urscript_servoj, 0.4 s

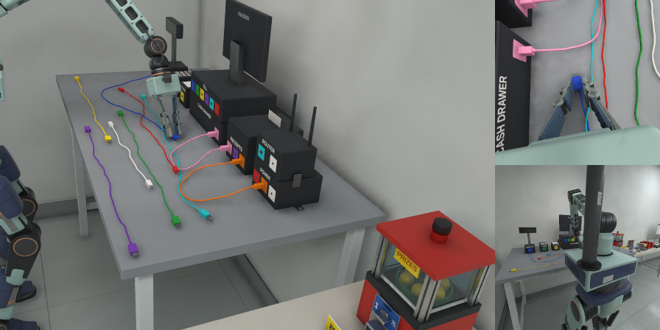R joints -2 55 -22 88 -13 28 78, 600 -244 880, 11 -43 -90, -97 -23 0, 21. Torso joints 418. Base. Camera 154 -1706 1547, 40 79 -46, 91 -41 8
servoj([-0.0311, 0.9646, -0.3775, 1.5383, -0.2267, 0.4969, 1.3642])
rq_move(216)
set_torso([0.418])
set_base([0.000, 0.000, 0.0000])

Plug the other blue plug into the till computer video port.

servoj([-0.0247, 0.8285, -0.3384, 1.6032, -0.2894, 0.5228, 1.2900])
rq_move(255)
